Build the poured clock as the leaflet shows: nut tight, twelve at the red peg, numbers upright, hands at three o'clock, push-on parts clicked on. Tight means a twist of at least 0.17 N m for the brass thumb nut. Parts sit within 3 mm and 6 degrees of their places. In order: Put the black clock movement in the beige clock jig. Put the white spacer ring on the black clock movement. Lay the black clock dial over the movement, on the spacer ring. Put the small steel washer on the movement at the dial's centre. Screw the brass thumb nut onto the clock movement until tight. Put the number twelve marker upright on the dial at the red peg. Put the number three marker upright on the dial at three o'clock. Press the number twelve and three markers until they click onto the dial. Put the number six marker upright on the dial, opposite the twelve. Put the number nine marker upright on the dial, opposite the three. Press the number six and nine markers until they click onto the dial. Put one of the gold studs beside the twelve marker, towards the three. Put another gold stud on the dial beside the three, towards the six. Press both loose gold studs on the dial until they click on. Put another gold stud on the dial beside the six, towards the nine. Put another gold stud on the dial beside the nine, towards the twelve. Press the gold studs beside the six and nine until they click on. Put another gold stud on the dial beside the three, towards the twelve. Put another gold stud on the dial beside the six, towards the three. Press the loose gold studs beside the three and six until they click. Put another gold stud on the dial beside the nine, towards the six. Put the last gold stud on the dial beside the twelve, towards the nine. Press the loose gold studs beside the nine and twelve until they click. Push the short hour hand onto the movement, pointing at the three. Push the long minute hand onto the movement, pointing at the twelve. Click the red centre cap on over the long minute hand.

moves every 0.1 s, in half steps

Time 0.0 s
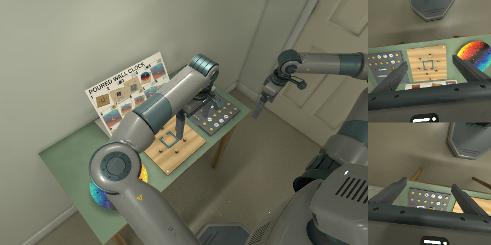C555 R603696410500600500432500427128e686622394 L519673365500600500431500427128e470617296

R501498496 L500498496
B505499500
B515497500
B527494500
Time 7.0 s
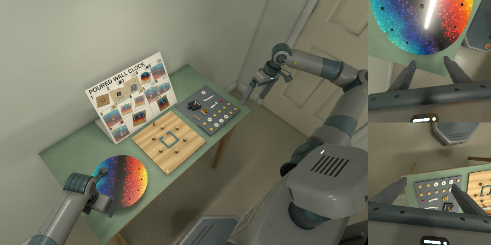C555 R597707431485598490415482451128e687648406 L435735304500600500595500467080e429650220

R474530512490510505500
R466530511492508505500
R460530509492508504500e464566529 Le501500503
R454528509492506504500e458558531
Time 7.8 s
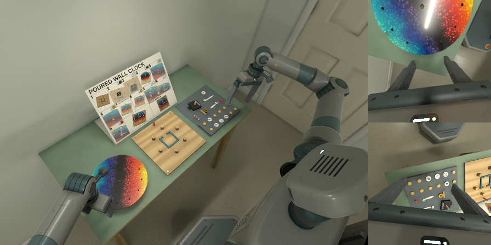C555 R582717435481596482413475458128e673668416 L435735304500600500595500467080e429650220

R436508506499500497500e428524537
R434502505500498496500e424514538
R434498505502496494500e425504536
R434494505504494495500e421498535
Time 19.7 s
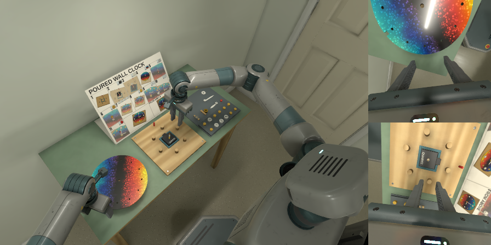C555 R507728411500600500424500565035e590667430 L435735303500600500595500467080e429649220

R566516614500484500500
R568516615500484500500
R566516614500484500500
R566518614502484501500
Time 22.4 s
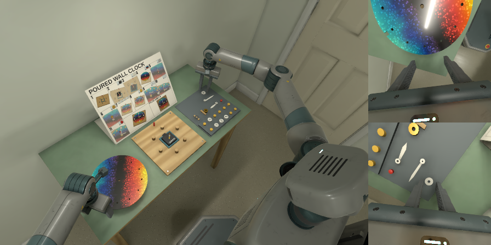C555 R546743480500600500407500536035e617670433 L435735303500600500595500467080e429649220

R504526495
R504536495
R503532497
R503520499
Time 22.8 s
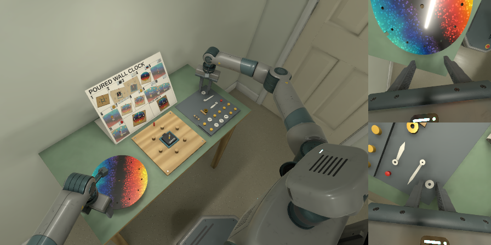C555 R547749480500600500407500536035e617672432 L435735303500600500595500467080e429649220

hold
R501500498
R501500498500500500478
hold
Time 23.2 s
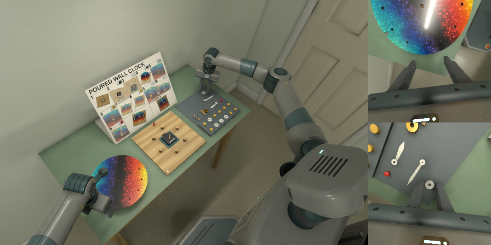C555 R546749480500600500407500536024e617673432 L435735303500600500595500467080e429649220

hold
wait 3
R501484498
R500466496
R491444479
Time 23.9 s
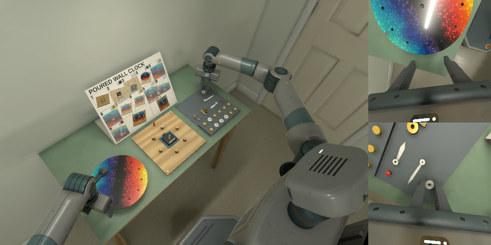C555 R546746480500600500407500536024e617672433 L435735304500600500595500467080e429649220

R479436458
R463444428
R448460406
R439474390498498499500
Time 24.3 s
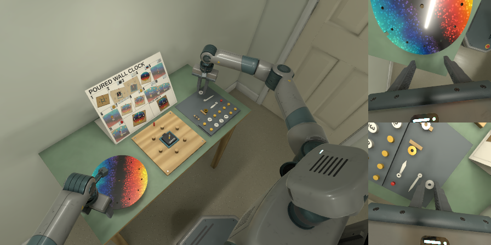C555 R539737467500600501407500536024e618668433 L435735303500600500595500467080e429649220

R436480385
R436480385
R436480385
R436480385
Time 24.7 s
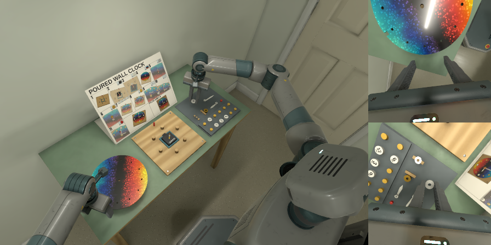C555 R528734447500600500407500536024e613668433 L435735303500600500595500467080e429649220

R438480385
R436480385e434494495
R436480385498498499500
R438480385
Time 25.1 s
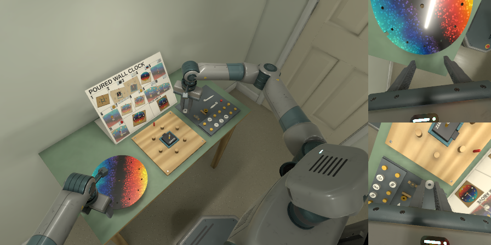C555 R516731427501600500406501535024e602667432 L435735303500600500595500467080e429649220

R437480387
R437480387
R439482388
R446484399
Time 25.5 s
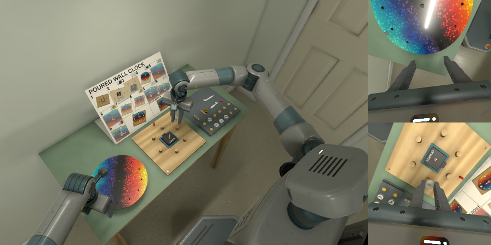C555 R506728409501600500406501535024e588667429 L435735303500600500595500467080e429649220

R455490415
R470504444499498502500
R486518469
R498520489
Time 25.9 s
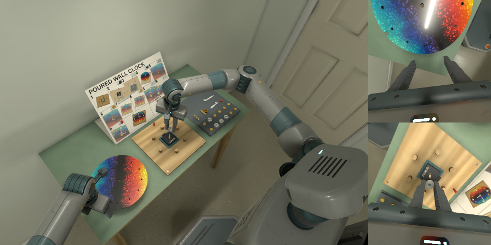C555 R499729397500600500406501534024e579667426 L435735303500600500595500467080e429649220

hold
hold
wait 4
R504498501
hold
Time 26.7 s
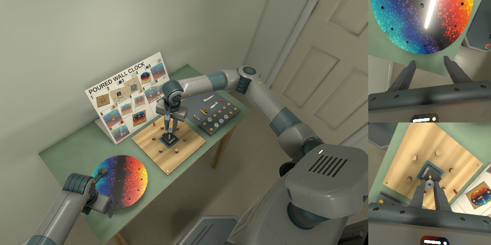C555 R499730397500600500406500534024e579668426 L435735303500600500595500467080e429649220

hold
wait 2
R501500496
R499502491
R498504489
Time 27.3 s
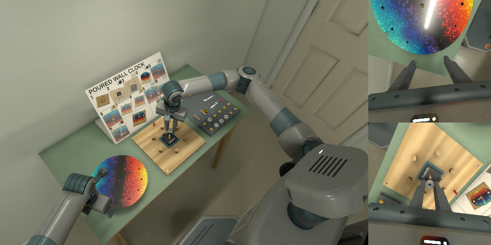C555 R499730397500600500406500534024e579668426 L435735303500600500595500467080e429649220

R499504487
R500506489
R499508491
R500510494
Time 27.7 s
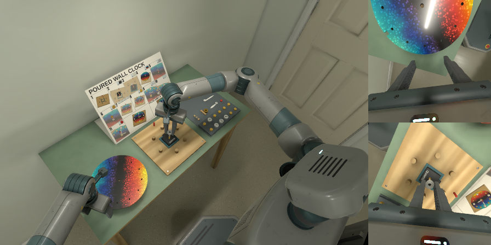C555 R498732395500600500406500534024e578669426 L435735303500600500595500467080e429649220

R501512496
R501512496
R501512496
R501512498
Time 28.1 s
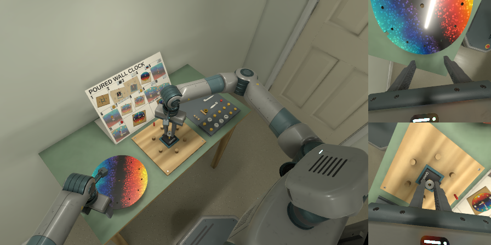C555 R498734394500600500406500534024e577671425 L435735303500600500595500467080e429649220

R503512499
R502512501
R504512501
R504512501
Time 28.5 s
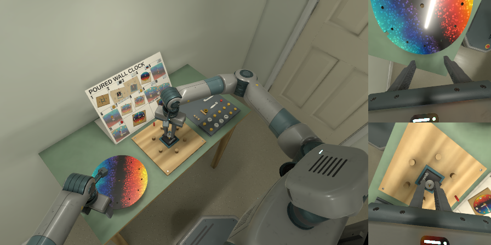C555 R498736394500600500406500534024e577672425 L435735303500600500595500467080e429649220

R503512499
R503512499
R503512499
R503512499
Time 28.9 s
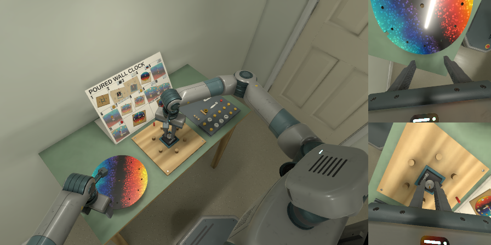C555 R498739394500600500406500534024e578673425 L435735303500600500595500467080e429649220

R503512499
R502512501
R502512501
R502512501
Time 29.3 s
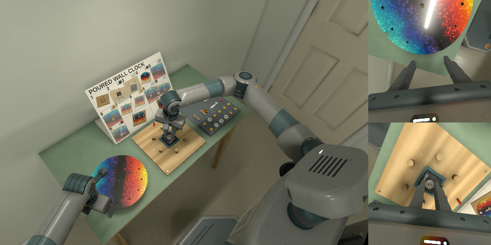C555 R498741394500600500406500534024e578675425 L435735303500600500595500467080e429649220

R503510499
R503506499
hold
hold
hold
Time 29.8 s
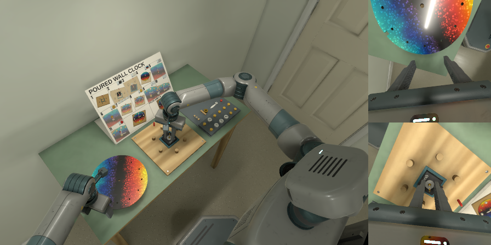C555 R498743394500600500406500534024e578676425 L435735303500600500595500467080e429649220

R502498501500500500511
hold
hold
hold
R503494499
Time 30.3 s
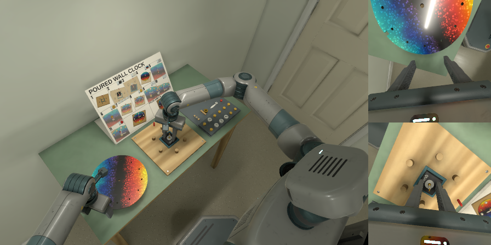C555 R498743394500600500406500534035e578676425 L435735303500600500595500467080e429649220

R503480499
R503456499
R502428501
R495414496500500500540
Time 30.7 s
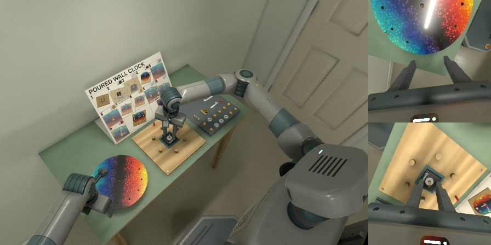C555 R498734394500600500406500534035e578672425 L435735303500600500595500467080e429649220

R480424484500500500540
R458450469500500500534
R432480453e420484464
R413502442e405494452
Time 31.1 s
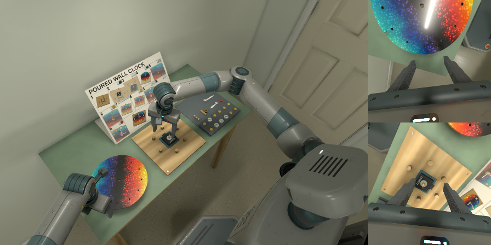C555 R490726389500600500406501534080e570667423 L435735303500600500595500467080e429649220

R401514433
R397516432500498500500
R397516432
R401516433
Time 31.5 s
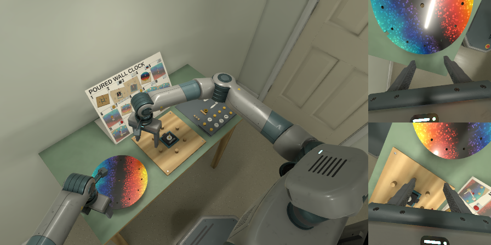C555 R471730377502600499406502533080e551667411 L435735303500600500595500467080e429649220

R412514439
R426516451
R454522470
R476524485
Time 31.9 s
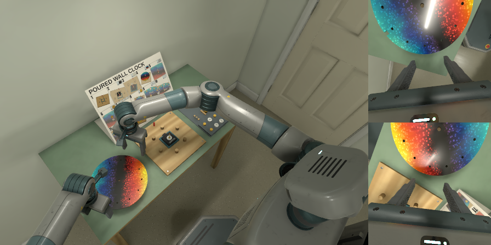C555 R459733369502600499406502533080e538668399 L435735303500600500595500467080e429649220

hold
hold
hold
R503498499
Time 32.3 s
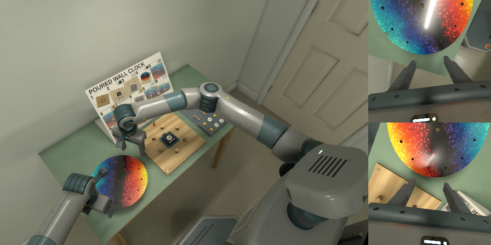C555 R458735369501600500406501533080e538669398 L435735303500600500595500467080e429649220

hold
R503504499 L502502501
R504514500 L506514502
R503528499 L507528503
R503536497 L507538503
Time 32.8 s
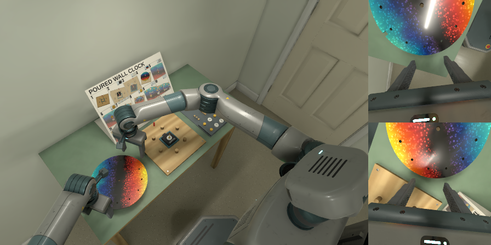C555 R458736368501600500406501533080e538670398 L435736303500600500595500467080e429650221

R500536494 L506536507
R499524487 L506522513
R496510482 L508510518
R495500479 L509500521
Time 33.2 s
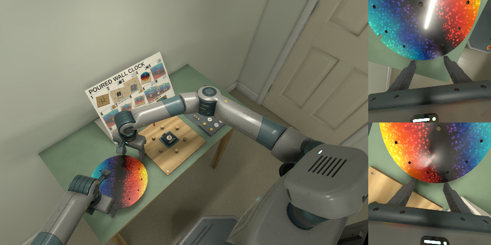C555 R457742366501600500406501533080e537673397 L436742305500600500595500467080e428652223

R498498482 L510498519
R500498489
R500498489499498502500
L505496510502500501500
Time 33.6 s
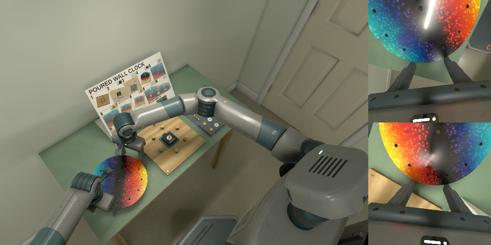C555 R457742365501600501406501533080e536673396 L437742306500600499594499467080e428652225

hold
hold
R500486489 L505484510
R500472489497500501500 L507470511
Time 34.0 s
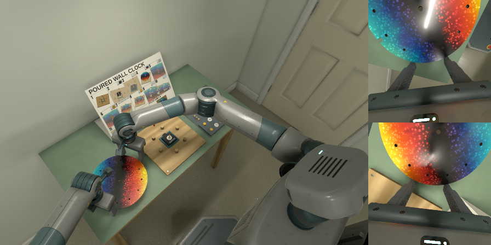C555 R457742365501600501406500533080e536673396 L437742306500600499594500467080e428652226

R505450491 L508450514
R514436497497504501500 L511436521504504500500
R534442511497510501500 L519442541504512500500
R559458526497518501500 L528458564503520499500
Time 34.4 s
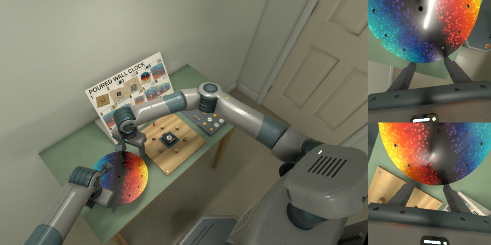C555 R459733367501600502407500536080e538668399 L437734309500600499593500464080e428649227

R583478541495526502500 L536476586503528499500e497482588
R596490551495532502500 L543486601503532499500
R604494554495534502500 L548492612503536499500
R606494552497536501500 L552494613503536499500
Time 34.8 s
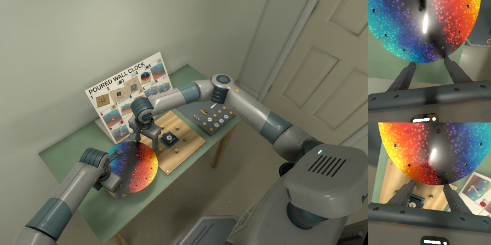C555 R473731376500600501413500550081e552668412 L442731321500600498587499451080e428646243

R605494550497536501500 L553494616504538500500
R603494549497536501500 L555494616504538500500
R601494550496536500500 L558494620504538500500e525502622
R601494550496536500500 L560496620503536499500e531502623
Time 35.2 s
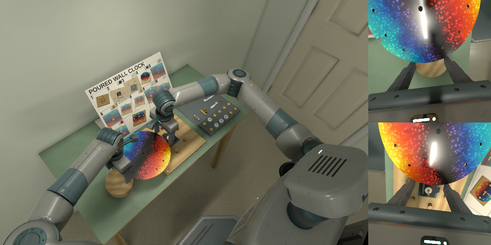C555 R494731387500600501428499570081e571669423 L451731342499600498572499430080e430646263

R597494549496536500500 L563494624505538498500
R596496546497536501500 L563494624505538498500
R594496546498536499500 L565494624505538498500
R588494544497536501500 L566496621504536500500
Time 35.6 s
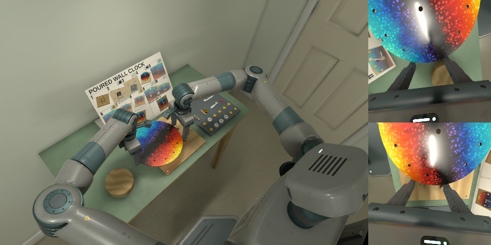C555 R512731397500600501446499584081e589669429 L460731363499600498554499416080e437647283

R580494538497532501500 L564496614504534500500
R567494533497528501500 L559496599505530498500
R547498522497522501500 L547500573505522498500
R526502512497514501500 L534504547503514497500
